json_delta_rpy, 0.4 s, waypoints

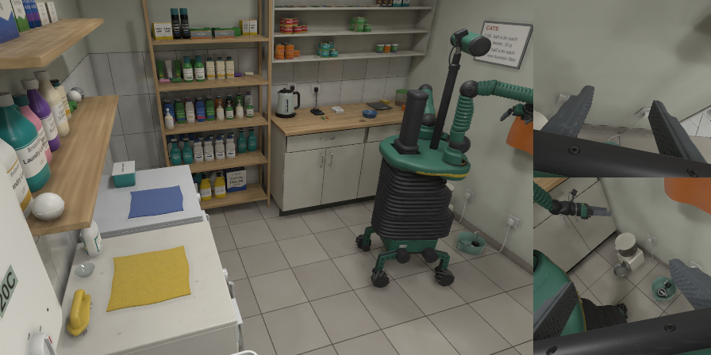R 341 -182 1205, 21 73 -65, 95 -31 -5, 110. L 466 470 787, 85 -16 -51, 1 -95 31, 67. Base. Camera -1094 -1941 1806, 3 88 -47, 100 -4 1

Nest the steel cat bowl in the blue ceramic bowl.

{"right": {"position": {"x": 0.0, "y": -0.1, "z": -0.1}, "rotation": {"roll": 0.1, "pitch": 0.0, "yaw": 0.0}}, "left": {"position": {"x": -60.5, "y": 53.5, "z": -128.2}, "rotation": {"roll": -1.3, "pitch": 5.1, "yaw": 18.8}, "grip": 0.55}}
